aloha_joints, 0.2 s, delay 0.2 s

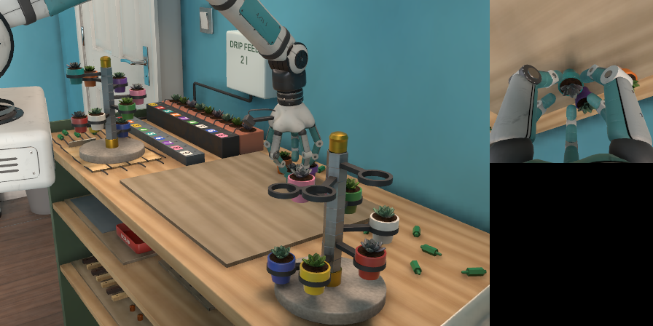R joints -24 63 65 0 45 0, 705 293 70, 11 5 -99, 91 40 12, 54, tips 0 -35 147, 33 -11 146, 20 28 147, -20 28 146, -33 -11 147. Torso joints 804. Camera 160 -844 504, 33 89 -33, 94 -35 0
[-0.425, 1.094, 1.136, 0.002, 0.787, 0.005, 0.34, 0.000, -0.035, 0.147, 0.033, -0.011, 0.146, 0.020, 0.028, 0.147, -0.020, 0.028, 0.146, -0.033, -0.011, 0.147, 0.804]

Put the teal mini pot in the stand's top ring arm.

[-0.426, 1.132, 1.124, 0.002, 0.761, 0.005, 0.34, 0.000, -0.035, 0.147, 0.033, -0.011, 0.146, 0.020, 0.028, 0.147, -0.020, 0.028, 0.146, -0.034, -0.011, 0.147, 0.804]
